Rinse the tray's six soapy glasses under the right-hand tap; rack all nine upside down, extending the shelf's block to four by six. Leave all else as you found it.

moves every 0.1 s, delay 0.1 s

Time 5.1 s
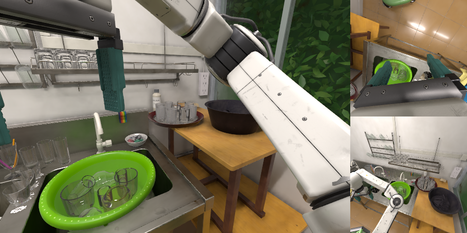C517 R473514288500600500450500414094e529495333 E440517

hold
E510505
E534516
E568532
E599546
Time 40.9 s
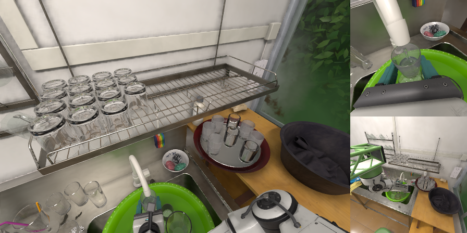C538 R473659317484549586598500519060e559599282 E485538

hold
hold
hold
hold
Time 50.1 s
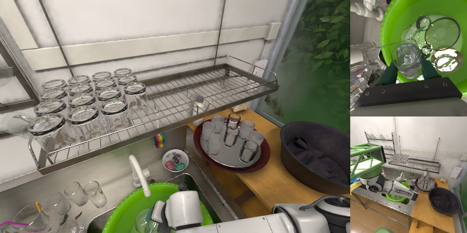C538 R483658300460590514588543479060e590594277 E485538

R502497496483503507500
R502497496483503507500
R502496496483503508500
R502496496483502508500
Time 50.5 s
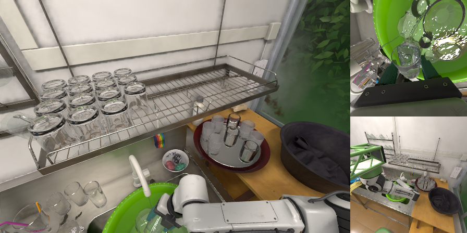C538 R483658298450587494582544464060e593591278 E485538

R502496497483502507500
R502496496483503507500
R502496496483503507500
R502496497483503507500
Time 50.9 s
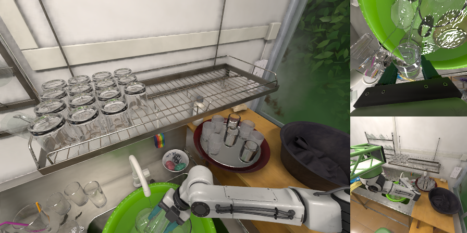C538 R484656296441577475576542450060e595589278 E485538

R502495497483502507500
R502495497483502508500
R502495497484503507500
R502495497486502506500
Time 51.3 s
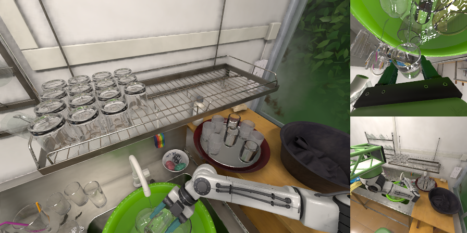C538 R485655295432562461569536438060e595592276 E485538

R501496498489501505500
R500498499494501503500
hold
R501499499499500500500
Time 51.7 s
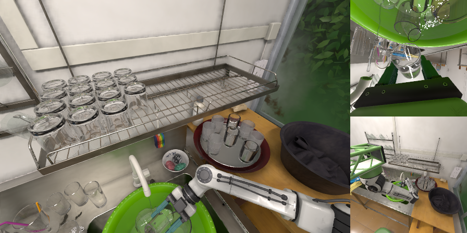C538 R485653294427550454565531431060e593596273 E485538

hold
hold
hold
R508487503501502497500
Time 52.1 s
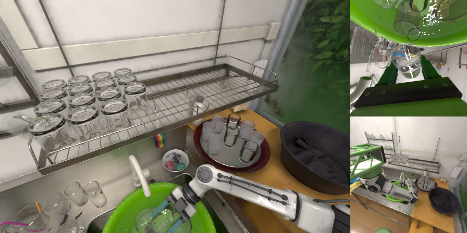C538 R485653294427550453565530430060e593596273 E485538

R517473507502503494500e523477505
R525461511503504492500e531466507
R528457511503505491500e532462506
R530454511503505491500e532461504
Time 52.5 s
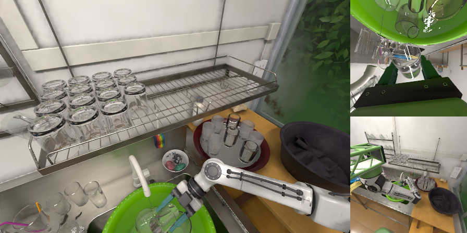C538 R491644297429556458564527429060e601588275 E485538

R530453511503505491500e529460503
R529453512503505491500e526460501
R529453512503505492500e523459500
R528453512503505492500e521458499
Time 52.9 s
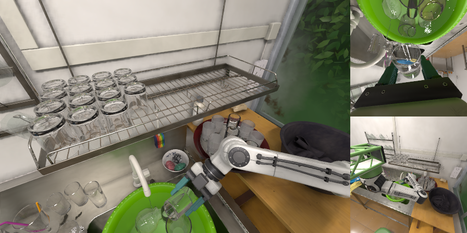C538 R504624302435568466562522425060e614570276 E485538

R528453513502505493500e519459497
R527452513502505493500
R527452513502504494500
R527452513502504494500
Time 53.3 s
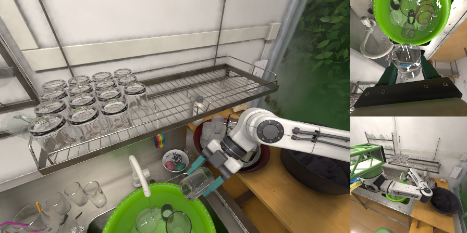C538 R516605307440576474558519421060e622553275 E485538

R526451513501504495500e511464493
R526451513501504496500e510461492
R525451513501504496500
R525451514501504496500
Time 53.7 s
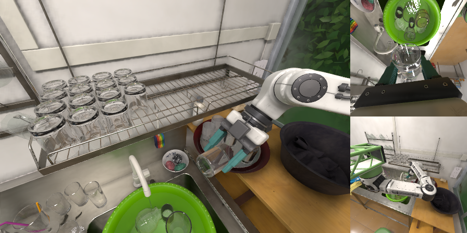C538 R527584313445581479555516418060e627537272 E485538

R524451515501504497500e504470492
R524451516501504497500e502470493
R523452518501504497500e499470495
R521456526501504497500e494473501
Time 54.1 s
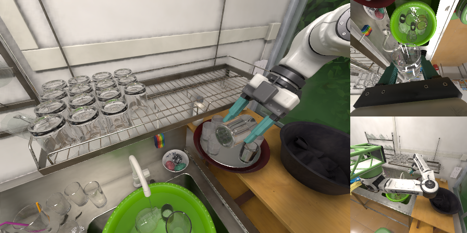C538 R538564319448584484550515415060e629524268 E485538

R518461535502505498500
R512470545502505499500
R506480551502504500500e477492525
R500491555502503500500e472495529
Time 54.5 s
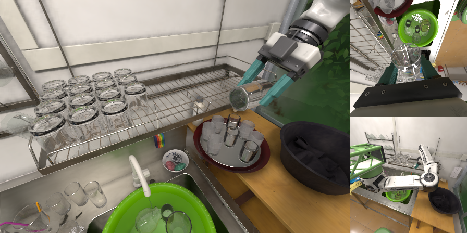C538 R545547333450586490545515412060e624515272 E485538

R497499557503504500500e469500531
R495505558503504501500e466505532
R495510556502503501500e462506532
R496522548500503499500e463510529
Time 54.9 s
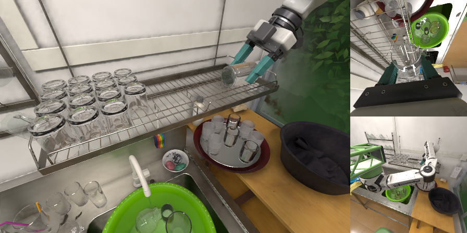C538 R545545357449586494541518410060e611515285 E485538

R496533537498502498500e466515525
R497534523497501498500e475516518
R499529511e488514511
R500522504499500499500e496512504
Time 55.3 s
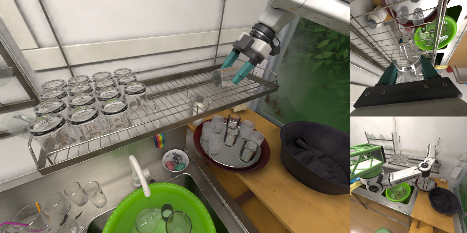C538 R543556373450586493538515409060e597520295 E485538

R500517501499500500511e500509500
R499509500
hold
hold
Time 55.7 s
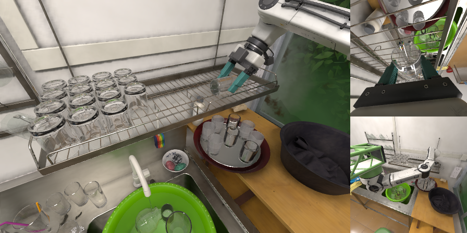C538 R543563374450586492538514409060e596524296 E485538

hold
hold
hold
hold
